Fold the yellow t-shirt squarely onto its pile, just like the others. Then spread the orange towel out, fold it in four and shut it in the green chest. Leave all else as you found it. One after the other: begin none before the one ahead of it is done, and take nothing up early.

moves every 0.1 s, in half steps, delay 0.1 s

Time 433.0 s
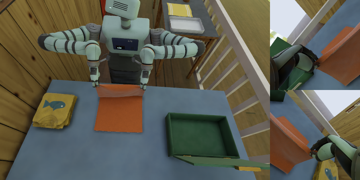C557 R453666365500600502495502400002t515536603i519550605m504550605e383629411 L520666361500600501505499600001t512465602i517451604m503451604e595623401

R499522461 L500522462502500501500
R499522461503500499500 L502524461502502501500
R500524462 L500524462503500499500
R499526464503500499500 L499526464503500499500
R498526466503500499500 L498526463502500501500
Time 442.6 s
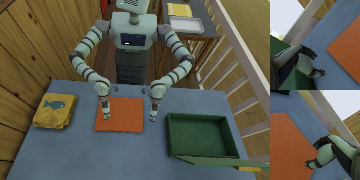C557 R469697333499600506510506401052t513507604i518572605m503572605e416655409 L536695329501600506504494600047t513491605i518431606m503431605e591648401

R515504514494466498500t500496500i500503500m500503500 L517484525
R515506514495468497500t500498500m500502500 L519484526497500501500
R516506512497468498500t500496500i499504500m500504500 L517486525496502500500
R516506512497466498500t500498500i499502500m500502500 L517486525496502500500
R516508512497466498500t500496500i500504500m500504500 L518486528497500501500
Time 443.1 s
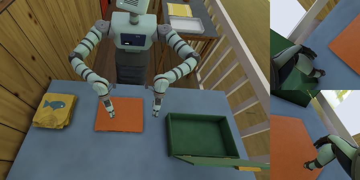C557 R473699336499600501541502409061t513503604i518576605m504576605e413659411 L541692335500600501505499600047t513491605i518431606m503431605e600646404

R516508512498466499500t500498500i500502500m500502500 L517486530
R516508512498466499500t500496500i500504500m500504500 L515486529500500500500
R516508512498468499500t500498500i500502500m500502500 L515486529
R516508512500468500500t500496500i500504500m500504500 L516486527500500500500
R517508511500466500500t500498500i500502500 L516484527
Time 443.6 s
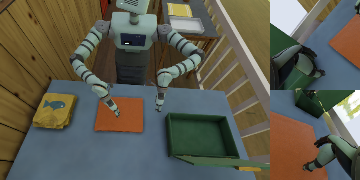C557 R477702338500600499567500426069t512499604i518580605m504580605e413663411 L545688343500600500505500600047t513491605i518431606m503431605e608643409

R517508511500466500500t500496500i500504500m500505500 L515484529
R517508511500466500500t500498500i500502500m500502500 L514484530
R519510512500466500500t500496500i500503500m500504500 L514484530
R516512512500468500500m500502500 L513486532
R516514512500468500500t500497500i500502500m500503500 L513486535
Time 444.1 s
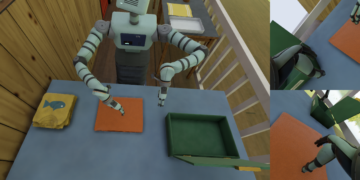C557 R482706341500600500588500452079t512493604i518586605m503585605e418667410 L549685350500600500505500600047t513491605i518431606m503431605e614640414

R515520510500468500500 L516488539
R512528508500472500500i500501500 L515492540
R507532507500480500500 L513496539
R505528508500488500500 L508498531
R501522506500492500500 L503496521
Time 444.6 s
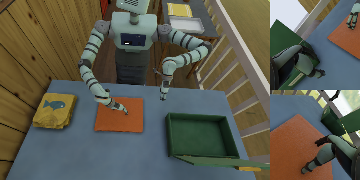C557 R485713342500600500597500474081t512492604i518587605m503587605e425671409 L553684359500600500505500600047t513491605i518431606m503431605e620638420

R501512503 L500496512
hold
hold
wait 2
R498496503
R496496502
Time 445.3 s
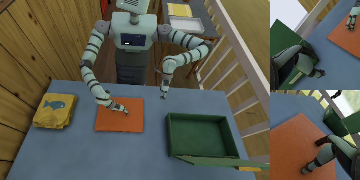C557 R486716343500600500597500478081t512491604i518587605m503587605e426673409 L554684362500600500505500600047t513491605i518431606m503431605e621637422

hold
hold
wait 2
R501498503499500502500
R501500503
R500502504
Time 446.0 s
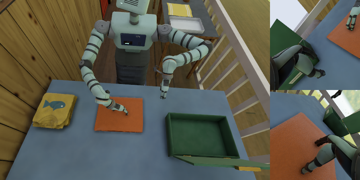C557 R486716343500600500597500478081t512491604i518587605m503587605e426673409 L553684362500600500505500600047t513491605i518431606m503431605e621637422

R498502503
R499502502
R501504503
Rm500501500
R498500503500502500500
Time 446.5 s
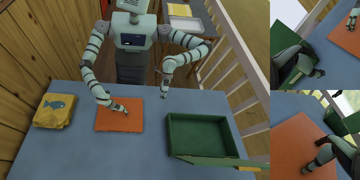C557 R486717343500600500597500478081t512491604i518587605m503587605e426674409 L553684362500600500505500600047t513491605i518431606m503431605e621637422

R498502503500504500500t501500500
R500502504500506500500
R500502504500510500500
R501502506502514501500
R503502507502516501500
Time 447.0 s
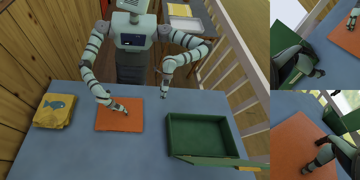C557 R486718343500600499596500472081t512491604i518587605m504588605e425674410 L553684362500600500505500600047t513491605i518431606m503431605e621637421

R503502507500516500500
R502504504500518500500
R502502504502518501500t502501500m499500500
R503502507502518501500
R503502507500518500500
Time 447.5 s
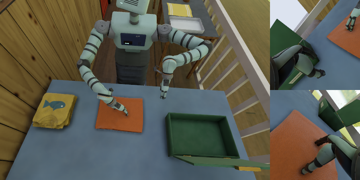C557 R487718344500600500590500457081t512491603i518587605m504588605e422674411 L553684362500600500505500600047t513491605i518431606m503431605e621637421

R501502506500518500500t502501500i499501500
R501504506502518501500m499499500
R501504506502518501500
R501502506500518500500t502501500
R501504506499518502500t502502500
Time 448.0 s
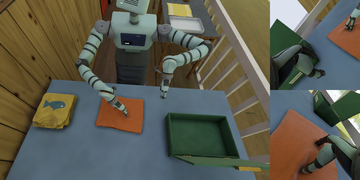C557 R488718345500600500582499443081t513492603i517586605m504588605e419674412 L554684362500600500505500600047t513491605i518431606m503431605e621637421

R501504506501518503500t502503500m499498501
R501502506502520501500t502503500i500502499
R503504507500520500500
R501504506500518500500
R501504506502518501500t502501501m499497501
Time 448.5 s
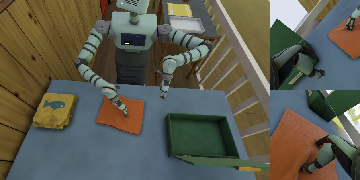C557 R489718346500600499572499430079t513495603i517586605m503588605e418674412 L554684362500600500505500600047t513491605i518431606m503431605e621637421

R501504506502518501500
R501504506502518501500i500504499
R501504506502518501500
R501504506502518501500t503500500
R501504506502516501500i500503499
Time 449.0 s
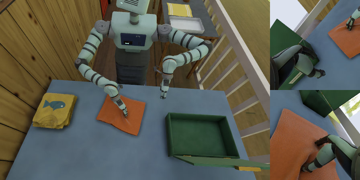C557 R489718347500600499560500420079t513496604i517587605m503588605e418674412 L554684362500600500505500600047t513491605i518431606m503431605e621637421

R500504507500512500500m499497500
R500504504500508500500i501502499
R500504504502506501500m499496500
Ri501501500
Rt502500500
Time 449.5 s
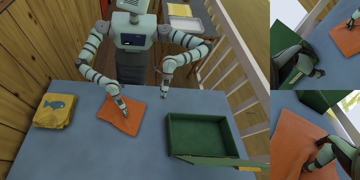C557 R490718347500600499553499415079t514496604i518588605m503587605e418674412 L553684362500600500505500600047t513491605i518431606m503431605e621637421

hold
hold
Ri501500500m500497501
hold
Ri500499500
hold
hold
Rt501500500i500499501
hold
hold
Ri500498501
hold
hold
hold
hold
Rm500498501
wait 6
R498496503t501502500i501497501m500496500
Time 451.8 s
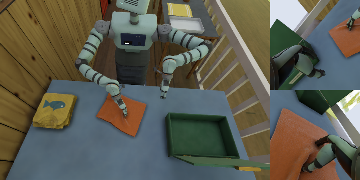C557 R490718347500600499553499415079t513496604i518587605m503587606e418674412 L554684362500600500505500600047t513491605i518431606m503431605e621637421

R498486503503498499500t501503501i501495501m500495500
R501474503503496499500t500502501
R501462503501496498500t499503502i500499500
R497452501500492500500t499503501i499500500m500500499
R495448497500486500500t499509501i499498501m500499500
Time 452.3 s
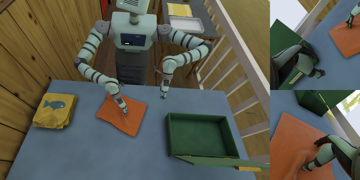C557 R490712347500600500556500417072t514498605i518583606m503582606e417671411 L553684362500600500505500600047t513491605i518431606m503431605e621637421

R496446488500480500500t499499500i500499500m500498500
R493450481500476500500t500500499i500494499m500495500
R491460477501478498500t500499499i500493499m500495500
R491470477501482498500t500503499m500495500
R494478484500484500500i500500499m500495500
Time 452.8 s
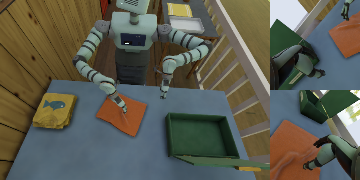C557 R488699343501600501570500429063t513502605i518576606m504578605e418665409 L553684362500600500505500600047t513491605i518431606m503431605e621637421

R495484490500488500500t500503500i500497500m500495500
R496490495t500501500i500499500m500499500
Rt500508500i500494500m500498500
Rt500501500i500501500m500499500
Rt500508500i500495500m500496500
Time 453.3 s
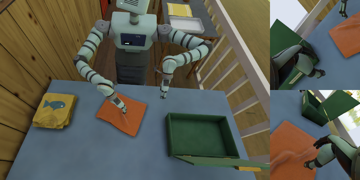C557 R487697340501600501575500434053t513507605i518572606m504573605e420663408 L553684362500600500505500600047t513491605i518431606m503431605e621637422

Rt500499500i500500499m500499500
Ri500499500
hold
R499498502i500501500
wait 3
B498493504
B495480509
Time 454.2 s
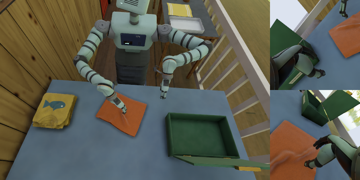C557 R487697340500600501575500434052t513507605i518572605m504572605e420663408 L554684362500600500505500600047t513491605i518431606m503431605e621637422

B492467515
R486496507498500499500 B490456520
B489447524
B488442527
B487442527
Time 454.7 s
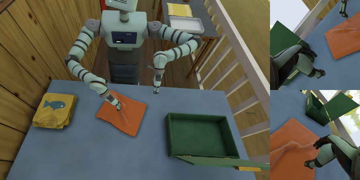C557 R476697345500600500580500440052t513507605i518572605m504572605e406663408 L540683371500600500498500600047t513491605i518431606m503431605e606637433

B488445526
L503498502 B490452523
B491462518
B494474512
B497487506
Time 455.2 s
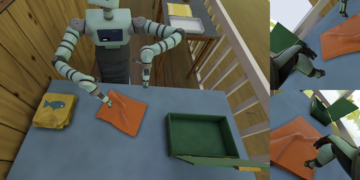C557 R463697349501600501585500447052t513507605i518572605m504572605e388663406 L525683381500600500489500599047t513491605i518431606m503431605e584637450

R509496501
hold
hold
hold
hold
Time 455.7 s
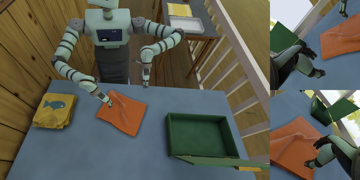C557 R464697349500600501585501447052t513507605i518572605m504572605e386663405 L525684382500600500489500599047t513491605i518431606m503431605e581637452

hold
hold
hold
R497498501 L492500502500498500500
R497498498i500499500 L482500503500496500500t500499500
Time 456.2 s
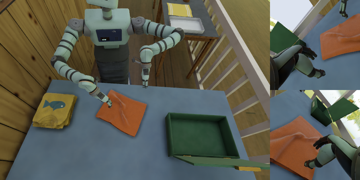C557 R463697349500600501585500447052t513507605i518572605m504572605e386663405 L525684382500600500488500599047t513491605i518431606m503431605e581637452

R493498496500498500500 L470502502500496500500i500501500
R493498493500496500500 L463506502500494500500m500501500
R494500491t500504500i500497500m500498500 L456510502498490499500t500495500i500503500m500502500
R494502491498498499500t500501500i500499500m500499500 L448514503498490499500t500498500i500502500
R492504490498496499500t500504500i500496500m500498500 L447514501500490500500t500494500i500504500m500502500
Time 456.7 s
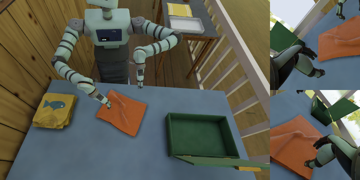C557 R462698347500600501586500449050t513508605i518570605m504571605e386663405 L515686382500600500482500598044t513489605i518432606m503432605e577638445

R490504489500496500500t500500499i500500501m500499500 L447514501500488500500t499500500i500501500
R492504490500496500500i500501500 L445516500500488500500t500501500
R492506490t500499500 L447516501500488500500t500502500
R494506491499496502500 L448516503500488500500
R493506493 L448518503500488500500
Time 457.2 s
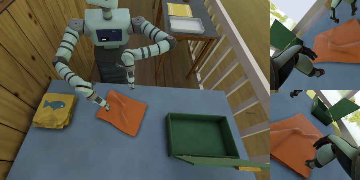C557 R460700343500600501588500452049t513509604i518570605m504570605e388665405 L501692381500600500471500596041t513488605i518434606m503433605e565639433

R493508493498496499500 L448518503500488500500
R494508491 L447518501500488500500
R494506491500496500500 L448518500499488502500
R493506493 L450518501499488502500
R494508494500496500500 L450516501500488500500
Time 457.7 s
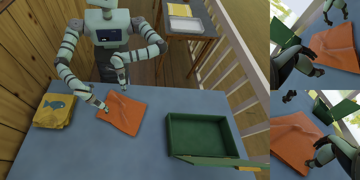C557 R458703340500600500590500456049t513509605i518570605m504570605e390666405 L486698381500600500460500591042t513488605i518434606m503433605e550640423

R494510494 L448516503500486500500
R494512494499496502500 L450520501498486499500
R496514495 L454524501498488499500
R498520496500498500500 L467534503499490502500
R498528499 L480542501499492502500
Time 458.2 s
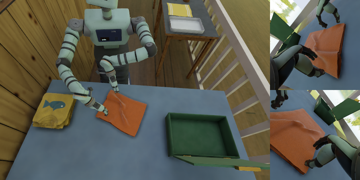C557 R456708338500600500591500459049t513509605i518570605m504570605e392667405 L473704381501600500449500586042t513488605i518434606m503433605e532642418

R502528501 L492542502500494500500
R501524503 L496534502
R500518504 L501526503
R501512503 L501518503
R502504504 L501508503
